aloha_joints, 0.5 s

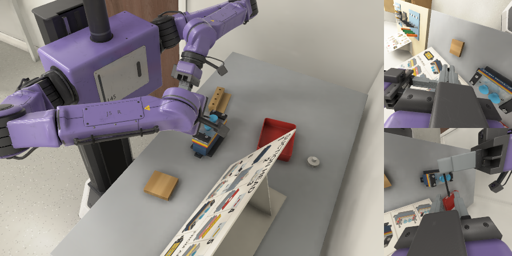R joints 125 36 70 97 136 76 5, 439 7 226, -25 66 -71, -23 67 71, 30. L joints 113 56 94 136 -59 -61 -58, 364 6 207, 24 -66 -71, -24 67 -71, 5. Torso joints 636. Base. Camera 820 -468 808, -45 53 -72, 75 66 1
[1.972, 0.974, 1.638, 2.376, -1.026, -1.069, -1.018, 0.05, 2.185, 0.624, 1.217, 1.694, 2.374, 1.333, 0.087, 0.32, 0.636, 0.000, 0.000, 0.000]

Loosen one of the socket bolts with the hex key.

[1.972, 0.975, 1.638, 2.376, -1.026, -1.069, -1.019, 0.00, 2.155, 0.594, 1.219, 1.726, 2.381, 1.243, 0.130, 0.00, 0.636, 0.000, 0.000, 0.000]
